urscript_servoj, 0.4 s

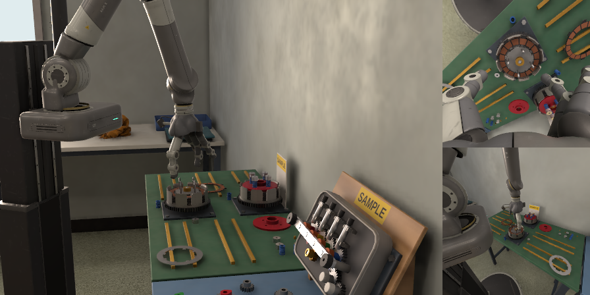R joints -12 26 18 138 -28 19 -33, 372 181 162, 2 4 -100, 20 98 4, 113, tips 0 -73 177, 30 124 157, 0 63 178, -30 120 161. Torso joints 931. Base. Camera 1012 -1365 594, -31 93 -22, 95 32 -1
servoj([-0.2073, 0.4497, 0.3167, 2.4099, -0.4820, 0.3357, -0.5768])
rq_move(66)
set_thumb([0.000, -0.073, 0.177])
set_index([0.030, 0.124, 0.157])
set_middle([0.000, 0.063, 0.178])
set_ring([-0.030, 0.120, 0.161])
set_torso([0.931])
set_base([0.000, 0.000, 0.0000])

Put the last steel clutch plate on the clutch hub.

servoj([-0.0207, 0.4531, 0.3631, 2.4157, -0.5144, 0.3513, -0.7893])
rq_move(117)
set_thumb([0.000, -0.060, 0.176])
set_index([0.030, 0.124, 0.158])
set_middle([0.000, 0.044, 0.174])
set_ring([-0.030, 0.125, 0.157])
